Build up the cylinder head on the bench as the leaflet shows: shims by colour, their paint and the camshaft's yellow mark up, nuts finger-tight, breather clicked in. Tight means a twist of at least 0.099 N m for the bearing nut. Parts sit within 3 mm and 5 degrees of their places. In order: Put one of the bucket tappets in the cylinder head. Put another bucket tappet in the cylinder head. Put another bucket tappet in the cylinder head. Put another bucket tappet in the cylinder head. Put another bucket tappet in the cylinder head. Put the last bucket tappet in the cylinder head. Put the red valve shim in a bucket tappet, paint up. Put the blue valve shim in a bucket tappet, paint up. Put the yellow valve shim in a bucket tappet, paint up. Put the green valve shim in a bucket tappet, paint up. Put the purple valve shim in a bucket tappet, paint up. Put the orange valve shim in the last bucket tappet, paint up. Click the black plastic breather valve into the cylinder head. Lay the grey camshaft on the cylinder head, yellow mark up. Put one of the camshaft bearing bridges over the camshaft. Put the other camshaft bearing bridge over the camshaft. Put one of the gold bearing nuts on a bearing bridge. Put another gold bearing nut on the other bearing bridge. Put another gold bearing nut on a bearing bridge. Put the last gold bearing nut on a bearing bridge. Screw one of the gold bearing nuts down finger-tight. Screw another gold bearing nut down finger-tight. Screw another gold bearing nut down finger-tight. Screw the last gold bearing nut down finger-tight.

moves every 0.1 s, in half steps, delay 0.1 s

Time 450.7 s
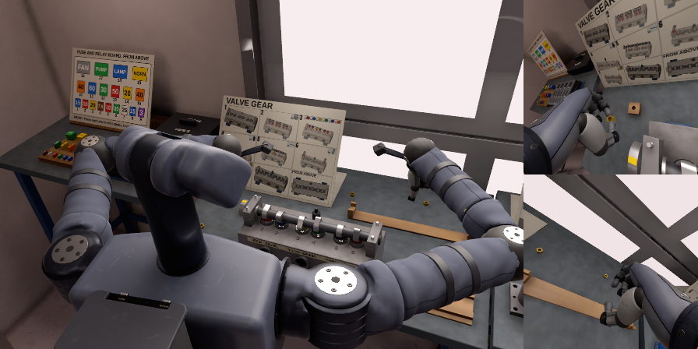C535 R593689487499600500554501584015t517526606i517568608m506544574r490540566l478539560e596641385 L470678493501600500519500402003t518466606i519442608m506455563r490458556l478458551e392628468

R563560572t500501500i500498500 L558480444499516502500
R559560571t501503500 L542502459497508500500
R550554559t501504500i500499500 L523508480498504499500
R537546544t500502499i500497499
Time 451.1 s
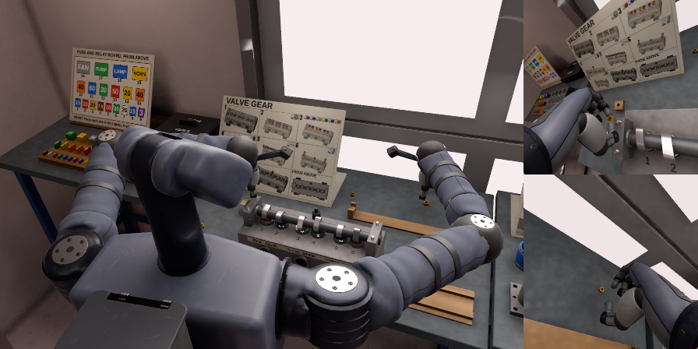C535 R606702502499600499553502585015t517525606i517566608m506544574r490540566l478539560e589647400 L482675482500600500510500400003t518466606i519442608m506455563r490458556l478458551e403625469

R520526523502502497500t500506498i501493497m500500497r500500497l501500498 L498500499
R507510508t501500500i500499500m500500501r499500500l501500500
Rt500500501i499503501m500500501r500500501
Ri499504502l500500501
